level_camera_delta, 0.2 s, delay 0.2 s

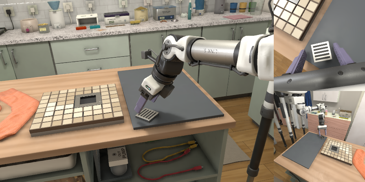R 10 366 632, -38 87 31, 62 -1 79, 70. Base. Camera 426, -2 45 89, 100 5 0

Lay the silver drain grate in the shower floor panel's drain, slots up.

R501506500500499500500 B500500500
